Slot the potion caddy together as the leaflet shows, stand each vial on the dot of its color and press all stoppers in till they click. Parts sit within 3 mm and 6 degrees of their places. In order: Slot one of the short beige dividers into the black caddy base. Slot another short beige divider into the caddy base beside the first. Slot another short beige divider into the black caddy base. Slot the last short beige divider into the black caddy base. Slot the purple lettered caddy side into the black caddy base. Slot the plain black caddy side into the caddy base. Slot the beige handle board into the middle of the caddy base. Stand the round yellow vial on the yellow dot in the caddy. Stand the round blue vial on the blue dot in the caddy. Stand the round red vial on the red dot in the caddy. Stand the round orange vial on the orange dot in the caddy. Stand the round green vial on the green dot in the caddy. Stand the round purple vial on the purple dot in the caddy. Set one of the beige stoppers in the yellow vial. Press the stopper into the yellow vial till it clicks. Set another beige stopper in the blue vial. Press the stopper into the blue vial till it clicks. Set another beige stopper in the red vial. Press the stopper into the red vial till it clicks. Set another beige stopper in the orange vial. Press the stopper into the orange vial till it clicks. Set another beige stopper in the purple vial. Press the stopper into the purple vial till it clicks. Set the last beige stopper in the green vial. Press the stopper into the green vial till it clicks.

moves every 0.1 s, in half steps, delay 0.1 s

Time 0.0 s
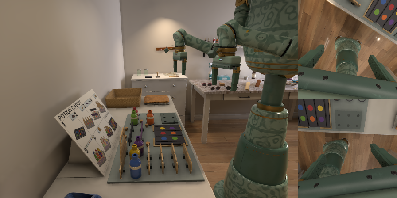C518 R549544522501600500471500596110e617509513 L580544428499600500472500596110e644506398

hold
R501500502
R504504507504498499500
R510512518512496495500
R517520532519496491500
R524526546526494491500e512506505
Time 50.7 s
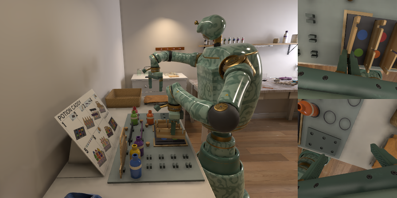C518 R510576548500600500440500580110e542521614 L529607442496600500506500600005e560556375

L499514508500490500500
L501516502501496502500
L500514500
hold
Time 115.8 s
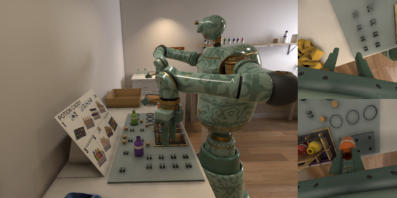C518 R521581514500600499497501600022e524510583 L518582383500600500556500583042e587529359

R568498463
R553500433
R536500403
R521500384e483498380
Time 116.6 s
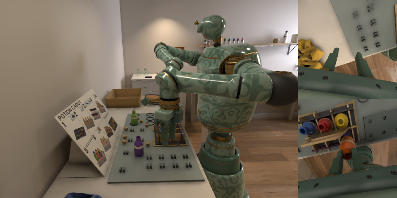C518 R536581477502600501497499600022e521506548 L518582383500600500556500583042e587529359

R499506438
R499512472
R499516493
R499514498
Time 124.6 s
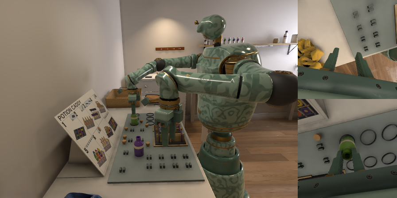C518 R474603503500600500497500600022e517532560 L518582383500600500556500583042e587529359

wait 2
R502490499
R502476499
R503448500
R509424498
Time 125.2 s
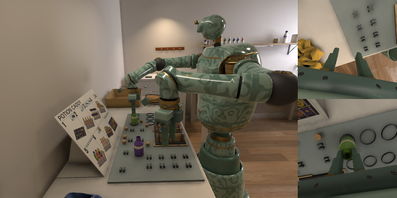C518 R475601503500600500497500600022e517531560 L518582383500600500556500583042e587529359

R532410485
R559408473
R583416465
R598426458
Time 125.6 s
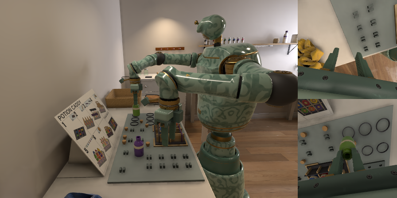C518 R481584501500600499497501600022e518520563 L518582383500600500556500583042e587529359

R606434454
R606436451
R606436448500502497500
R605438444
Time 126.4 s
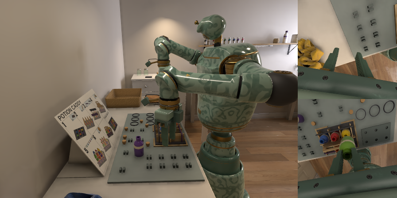C518 R523559479500600500498500600022e525495551 L518582383500600500556500583042e587529359

R555512426
R538526428
R519552431
R506576434
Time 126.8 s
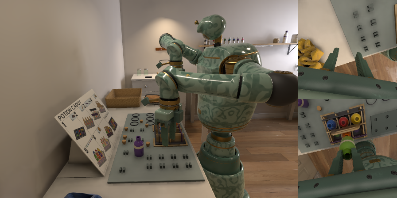C518 R536561464501600501498499600022e529493535 L518582383500600500556500583042e587529359

R499586443
R496578459
R496564477
R498550491
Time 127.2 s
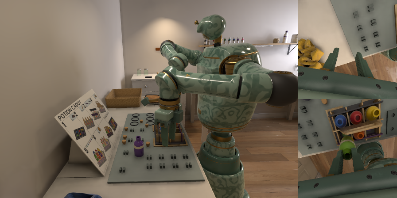C518 R536577452501600501498499600022e530505522 L518582383500600500556500583042e587529359

R499530498
R502514499
hold
hold
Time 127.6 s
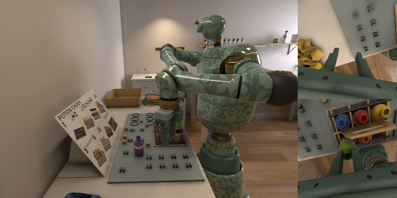C518 R536584451501600500498500600022e529509520 L518582383500600500556500583042e587529359

hold
hold
hold
R500500503
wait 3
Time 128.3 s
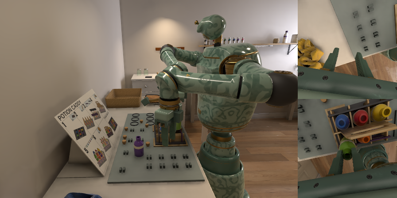C518 R536585451501600500498500600022e529510520 L518582383500600500556500583042e587529359

R496502501500498500500
R493508501
R493514501
R496520501
R498530501
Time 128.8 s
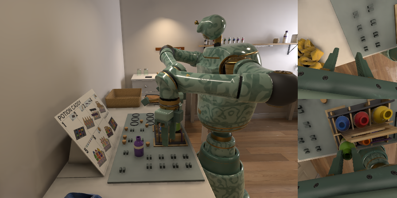C518 R534586451501600500497500600022e529511520 L518582383500600500556500583042e587529359

R500538500
R500540500
R500538500
R501530502e494530502
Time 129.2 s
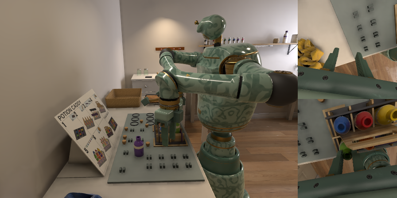C518 R534594451501600500497500600022e528516520 L518582383500600500556500583042e587529359

R501520502e493532504
R500512500e494528505
R500508500e497518503
hold
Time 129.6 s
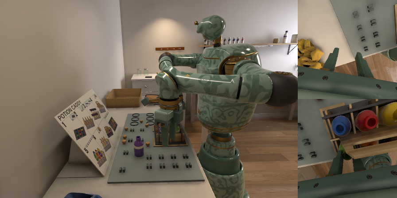C518 R534599451501600500497500600022e527522520 L518582383500600500556500583042e587529359

hold
hold
R500498500500500500500
hold
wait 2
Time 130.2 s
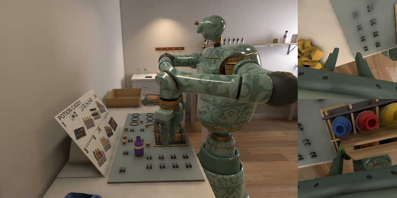C518 R534600451501600500497500600022e527523520 L518582383500600500556500583042e587529359

R501500502500500500520
hold
hold
hold
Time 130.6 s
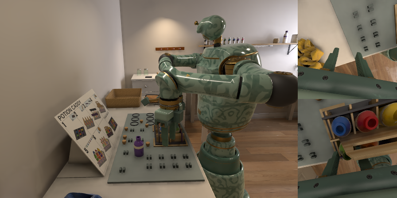C518 R534600451501600500497500600042e527523520 L518582383500600500556500583042e587529359

R502498499
R502492499 L497498505500498500500
R503482500 L492498512500496500500
R501456502 L475498535500486500500
R500428506500498500500 L456500559500474500500
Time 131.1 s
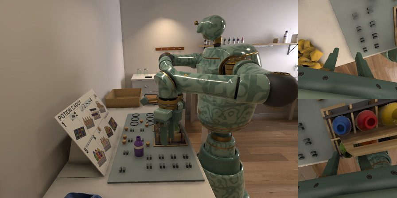C518 R534597451501600500497500600042e527522520 L517582385500600500554500584042e585530360

R497414524500496500500 L439500582500464500500
R491416548500492500500 L429500593500460500500
R486440578502486499500 L425508599501458502500
R479470605502482499500 L423524601500456503500
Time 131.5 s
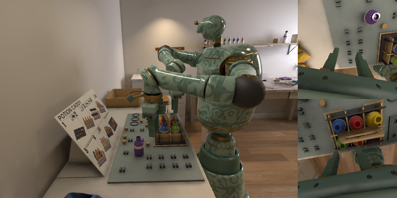C518 R533580458500600499493501600042e526511526 L503582402501600500530499595042e569532365

R477492620502478499500 L431542591498460501500
R476498626502478499500e478506625 L442554579500466500500
R478500627502478499500e486516631 L460548555501476502500
R478500627502476499500 L478530530500486503500
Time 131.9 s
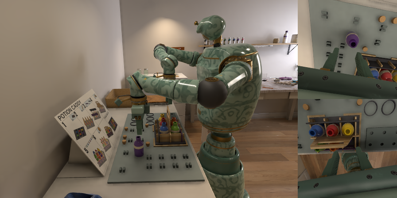C518 R527578482500600499478501597042e520508550 L489591420501600500503500600042e549536376

R479500626502476499500 L492512512
R478502627502478499500
R478502627502478499500 L500498500501500502500
R478502627503478500500
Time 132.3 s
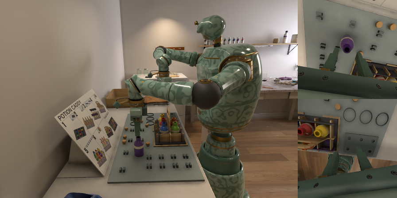C518 R522578509501600498462502592042e522512578 L487594422500600500499500600042e546538380

R478502627503476500500 L502500499
R478502627503476500500e562530605
R480506618503480497500e564532596
R483510599503482497500
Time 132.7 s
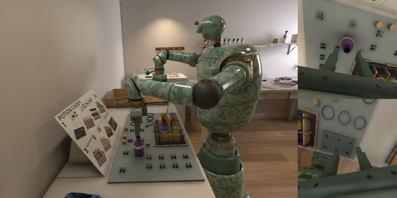C518 R517578535500600499447501585042e533517603 L487594422499600500499500600042e546538379

R488516571503488500500
R494520539503494500500
R499516517
hold
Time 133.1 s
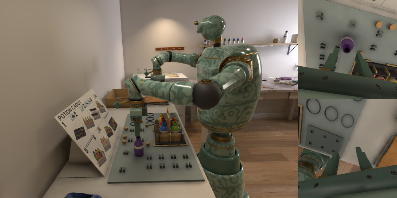C518 R514581547501600499441501580042e542522614 L487594422499600500499500600042e546538379

R501500502500500500500
hold
hold
L500510500
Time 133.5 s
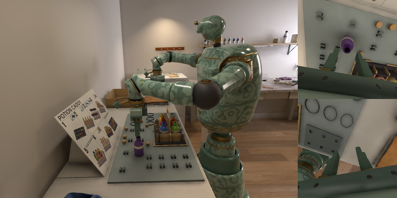C518 R514582548501600499441501580042e542522614 L487594422499600500499500600042e546538379

L502524499
L503534500
L503534500
L503528500
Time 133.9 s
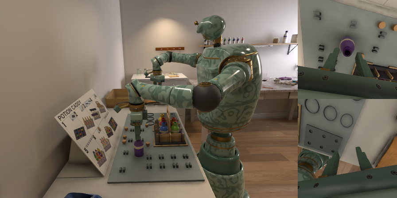C518 R514582548501600500441501580042e542522614 L487599422500600500499500600042e546540380

L500518500
L500508500
hold
hold
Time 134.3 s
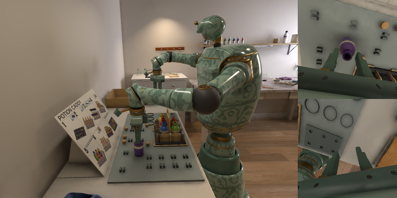C518 R514582548501600500441501580042e542522614 L487603422500600500499500600042e547542380

L502498499499500498460
L500498500499500498460
L501500502500500500478
hold
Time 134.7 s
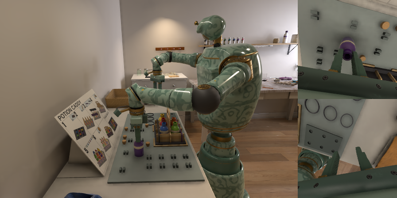C518 R514582548501600500441501580042e542522614 L487602422500600500499500600022e546542380

hold
hold
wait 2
L500490500
L500478500
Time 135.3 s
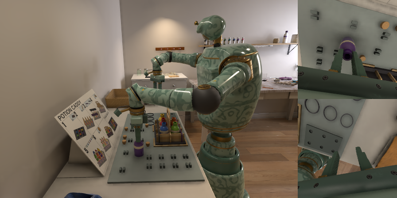C518 R514582548501600500441501580042e542522614 L487602422500600500499500600022e546542380

L500450500
L504424502
L515406508
L528400518
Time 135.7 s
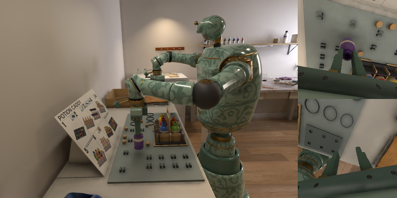C518 R514582548501600500441501580042e542522614 L488591422500600500499500600022e546537379

L554406535
L579418548
L592428558
L596432562
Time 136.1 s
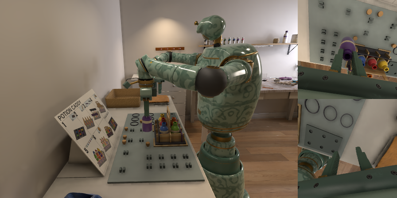C518 R514582548501600500441501580042e542522614 L500572430499600500499500600022e548527377

L596438565
L598442568
L598456574
L596472581
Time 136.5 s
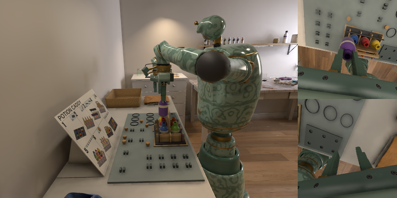C518 R514582548501600500441501580042e542522614 L520560444499600500499500600022e549516378

L583486584
L567496584
L546512581
L527530577
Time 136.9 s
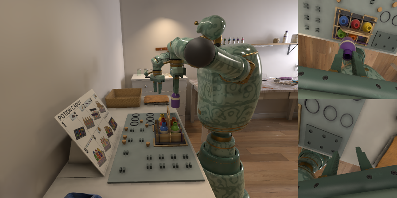C518 R514582548501600500441501580042e542522614 L536558461499600499499501600022e542506388

Re500500500 L510554573e445532571
L495574568503500500500
L490584556
L488582542
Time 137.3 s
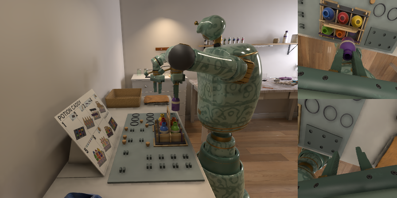C518 R514582548501600500441501580042e542522614 L536570476500600499499501600022e530511403

L494566524
L498548510
L500528503
L501514502
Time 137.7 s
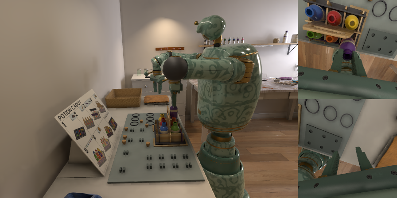C518 R514582548501600500441501580042e542522614 L535583480500600500499500600022e526521409

hold
hold
hold
L494502500
L489508499e500516500
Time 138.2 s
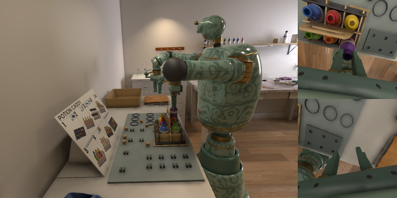C518 R514582548501600500441501580042e542522614 L535584480500600500499500600022e526522409

L492516499
L494524500
L497532500
L500540500
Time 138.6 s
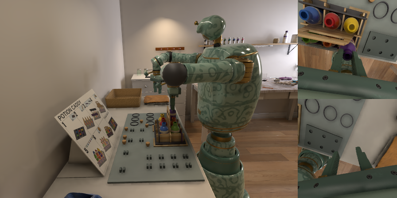C518 R514582548501600500441501580042e542522614 L533588480500600500499500600022e526526408

L502540499
L502538499
L503532500
L501522502
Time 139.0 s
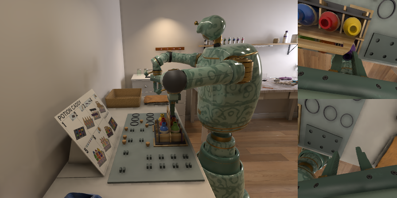C518 R514582548501600500441501580042e542522614 L533597480500600500499500600022e526532409

L500512500
L502506499
L502502499
hold
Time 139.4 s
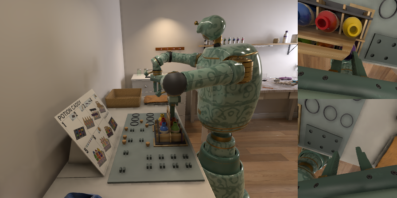C518 R514582548501600500441501580042e542522614 L533599480500600501499499600022e526535409

hold
L500498500
hold
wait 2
L503500500500500500520
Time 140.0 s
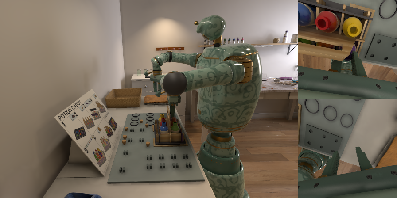C518 R514582548501600500441501580042e542522614 L533599480500600500499500600022e526535409

hold
hold
hold
L500498500
L500492500
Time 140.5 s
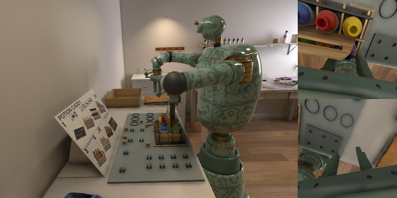C518 R514582548501600500441501580042e542522614 L533599480500600500499500600042e526535409

L500482500
L501470504
L501460510
L499468530
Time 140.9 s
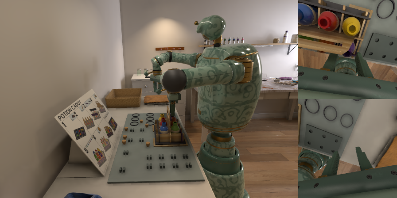C518 R514582548501600500441501580042e542522614 L533595481500600500499500600042e526532409

L497484555
L484496567
L465500567e487510564
L435514548e493524543
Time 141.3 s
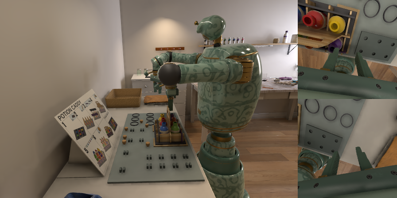C518 R514582548501600500441501580042e542522614 L530592492500600500499500600042e522528419

L409530523500500500500e499538520
L394548499
L388560483
L397566475
